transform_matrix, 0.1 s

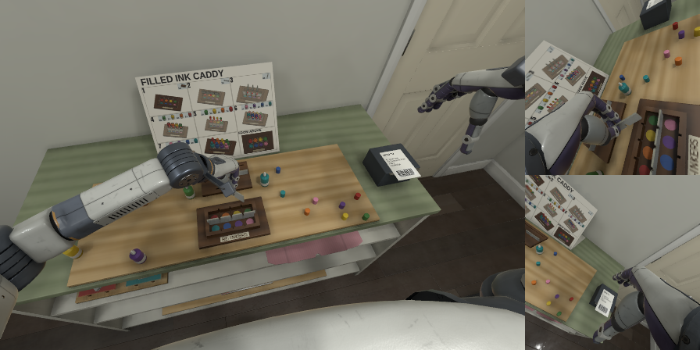R 386 -432 1146, 0 0 -100, 100 0 0, 96, tips 15 -12 123, 21 106 124, 4 106 125, -13 107 122, -28 104 102. L 513 -6 892, 1 0 -100, -71 71 0, 0, tips 15 -38 125, 24 -52 126, 7 -53 125, -10 -42 56, -22 -41 51. Base. Camera 123 -16 1449, 59 -13 -80, -22 -98 0
right matrix: 0.000 1.000 0.000 0.386 1.000 0.000 0.000 -0.432 0.000 0.000 -1.000 1.146; gripper: 0.096; thumb: 0.015 -0.012 0.123; index: 0.021 0.106 0.124; middle: 0.004 0.106 0.125; ring: -0.013 0.107 0.122; little: -0.028 0.104 0.102
left matrix: -0.709 -0.705 0.008 0.513 -0.705 0.709 0.003 -0.006 -0.008 -0.004 -1.000 0.892; gripper: 0.000; thumb: 0.015 -0.038 0.125; index: 0.024 -0.052 0.126; middle: 0.007 -0.053 0.125; ring: -0.010 -0.042 0.056; little: -0.022 -0.041 0.051
base: 0.000 0.000 0.000

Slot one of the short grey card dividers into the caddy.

left matrix: -0.819 -0.574 0.001 0.502 -0.574 0.819 -0.005 -0.012 0.002 -0.004 -1.000 0.893; thumb: 0.016 -0.047 0.121; index: 0.022 -0.047 0.124; middle: 0.006 -0.048 0.122; ring: -0.011 -0.041 0.057; little: -0.021 -0.041 0.052
